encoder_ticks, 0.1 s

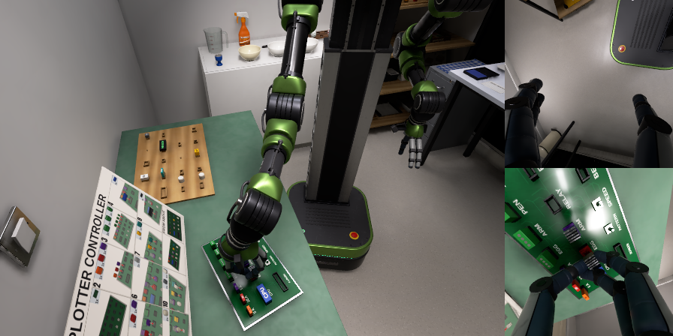R joints 6 46 48 -27 -84 -107, 730 -309 904, -1 19 -98, -21 96 19, 0, tips 0 -9 143, 12 15 147, -12 -7 140. L joints 0 -52 138 0 -105 0, 164 221 832, 37 0 -93, -93 0 -37, 126, tips 0 75 145, 12 -74 147, -12 -74 147. Torso joints 644. Base. Camera 1067 -228 1594, -71 -13 -69, -14 99 -4
2113,2569,2597,1740,1098,835,0,0,-9,143,12,15,147,-12,-7,140,2052,1455,3623,2047,855,2043,126,0,75,145,12,-74,147,-12,-74,147,644,0,0,2048

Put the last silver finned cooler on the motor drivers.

2109,2591,2548,1727,1104,842,0,0,5,137,12,-13,132,-12,-10,138,2051,1456,3623,2047,855,2044,126,0,75,145,12,-74,147,-12,-74,147,644,0,0,2048
